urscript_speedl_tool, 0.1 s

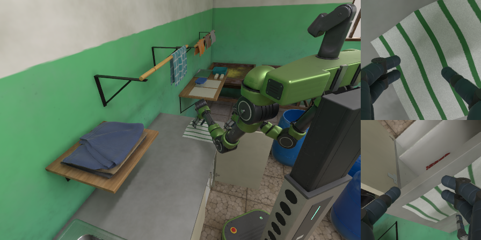R 334 854 1143, -38 92 12, -74 -22 -63, 59, tips 0 -39 145, 12 37 146, -12 37 146. L 97 855 1191, -31 94 14, 78 17 60, 59, tips 0 39 146, 12 -37 147, -12 -37 147. Base. Camera 1838, -3 56 83, 100 5 0

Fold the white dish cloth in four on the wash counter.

speedl(in_tool([-0.088, 0.058, 0.045, 0.16, 0.31, -0.46]), a=5) # right
rq_move(136) # right
set_thumb([0.000, 0.000, 0.000]) # right
set_index([0.000, 0.000, 0.000]) # right
set_middle([0.000, 0.000, 0.000]) # right
speedl(in_tool([0.082, -0.002, 0.028, -0.15, -0.33, -0.50]), a=5) # left
rq_move(135) # left
set_thumb([0.000, 0.000, 0.000]) # left
set_index([0.000, 0.000, 0.000]) # left
set_middle([0.000, 0.000, 0.000]) # left
set_base([0.000, 0.000, 0.00])
